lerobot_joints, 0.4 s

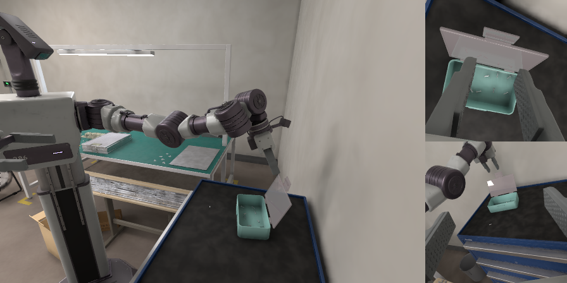R joints 60 29 -29 140 -58 -18 -69, 433 67 329, 32 94 -7, 94 -33 -12, 104. L joints 83 37 -15 33 70 -100 138, 591 663 211, 24 34 -91, 83 -56 1, 43. Torso joints 780. Camera 996 208 522, -81 46 -36, 48 88 2
{"right_j1.pos": 60.2, "right_j2.pos": 28.7, "right_j3.pos": -29.2, "right_j4.pos": 139.5, "right_j5.pos": -58.1, "right_j6.pos": -18.4, "right_j7.pos": -69.4, "right_grip.pos": 100, "left_j1.pos": 83.1, "left_j2.pos": 36.8, "left_j3.pos": -15.1, "left_j4.pos": 33.0, "left_j5.pos": 69.6, "left_j6.pos": -99.9, "left_j7.pos": 137.8, "left_grip.pos": 41, "t1.pos": 780.1}

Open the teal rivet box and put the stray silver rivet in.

{"right_j1.pos": 60.2, "right_j2.pos": 28.7, "right_j3.pos": -29.3, "right_j4.pos": 139.5, "right_j5.pos": -58.1, "right_j6.pos": -18.4, "right_j7.pos": -69.4, "right_grip.pos": 100, "left_j1.pos": 83.4, "left_j2.pos": 38.1, "left_j3.pos": -22.8, "left_j4.pos": 33.8, "left_j5.pos": 76.7, "left_j6.pos": -106.9, "left_j7.pos": 133.5, "left_grip.pos": 25, "t1.pos": 780.1}
